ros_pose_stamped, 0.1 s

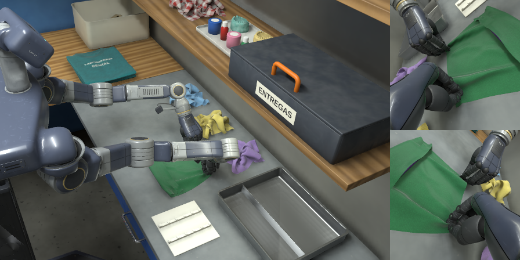R 616 -54 14, 0 2 -100, 8 100 2, 0, tips 17 42 122, 24 50 125, 5 40 122, -13 47 122, -27 49 109. L 609 108 15, 0 0 -100, -13 99 0, 0, tips 14 -44 123, 22 -49 125, 4 -45 125, -12 -47 122, -28 -49 109. Base. Camera 13 -1054 1126, 37 69 -62, 89 -45 4
right_pose: {position: {x: 0.6163, y: -0.0538, z: 0.0144}, orientation: {x: 0.039, y: 0.999, z: 0.008, w: 0.002}}
right_gripper: {position: 0.0000}
right_thumb: {thumb_x: 0.0166, thumb_y: 0.0419, thumb_z: 0.1219}
right_index: {index_x: 0.0244, index_y: 0.0501, index_z: 0.1252}
right_middle: {middle_x: 0.0047, middle_y: 0.0404, middle_z: 0.1221}
right_ring: {ring_x: -0.0128, ring_y: 0.0470, ring_z: 0.1216}
right_little: {little_x: -0.0273, little_y: 0.0486, little_z: 0.1094}
left_pose: {position: {x: 0.6087, y: 0.1079, z: 0.0149}, orientation: {x: 0.064, y: -0.998, z: 0.001, w: 0.001}}
left_gripper: {position: 0.0000}
left_thumb: {thumb_x: 0.0144, thumb_y: -0.0445, thumb_z: 0.1229}
left_index: {index_x: 0.0223, index_y: -0.0489, index_z: 0.1252}
left_middle: {middle_x: 0.0043, middle_y: -0.0453, middle_z: 0.1249}
left_ring: {ring_x: -0.0121, ring_y: -0.0469, ring_z: 0.1218}
left_little: {little_x: -0.0277, little_y: -0.0491, little_z: 0.1090}
base: {forward: 0.0000, left: 0.0000, turn_left: 0.000}

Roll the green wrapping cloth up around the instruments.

right_pose: {position: {x: 0.6146, y: -0.0560, z: 0.0086}, orientation: {x: 0.038, y: 0.999, z: 0.004, w: 0.000}}
right_thumb: {thumb_x: 0.0190, thumb_y: 0.0635, thumb_z: 0.1111}
right_index: {index_x: 0.0190, index_y: 0.0346, index_z: 0.1179}
right_middle: {middle_x: 0.0050, middle_y: 0.0384, middle_z: 0.1204}
right_ring: {ring_x: -0.0128, ring_y: 0.0469, ring_z: 0.1216}
right_little: {little_x: -0.0272, little_y: 0.0490, little_z: 0.1094}
left_pose: {position: {x: 0.6094, y: 0.1077, z: 0.0236}, orientation: {x: 0.054, y: -0.999, z: 0.000, w: 0.002}}
left_gripper: {position: 0.0010}
left_thumb: {thumb_x: 0.0154, thumb_y: -0.0335, thumb_z: 0.1229}
left_index: {index_x: 0.0213, index_y: -0.0611, index_z: 0.1253}
left_middle: {middle_x: 0.0038, middle_y: -0.0640, middle_z: 0.1265}
left_ring: {ring_x: -0.0131, ring_y: -0.0642, ring_z: 0.1228}
left_little: {little_x: -0.0288, little_y: -0.0680, little_z: 0.1101}
base: {forward: 0.0000, left: -0.0001, turn_left: 0.000}
